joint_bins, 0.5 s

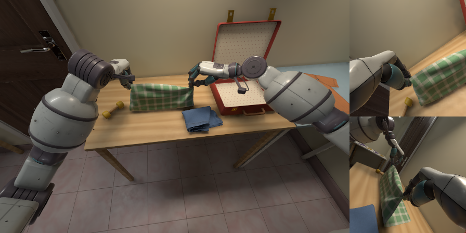R joints 61 54 -39 106 102 -39 -43, 717 -149 141, 24 47 -85, 40 75 53, 0, tips 17 62 148, 31 66 154, 5 67 154. L joints 57 30 -26 123 19 -89 34, 722 147 163, 21 -2 -98, -98 8 -21, 0, tips 20 -51 154, 30 -64 155, 6 -56 152. Torso joints 434. Base. Head -6 54. Camera 210 -8 598, 59 -6 -81, -10 -99 0

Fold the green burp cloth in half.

132 127 124 124 130 127 125 0 128 128 128 128 128 128 128 128 128 129 127 128 124 129 129 127 0 128 128 128 128 128 128 128 128 128 128 128 128 128 128 128
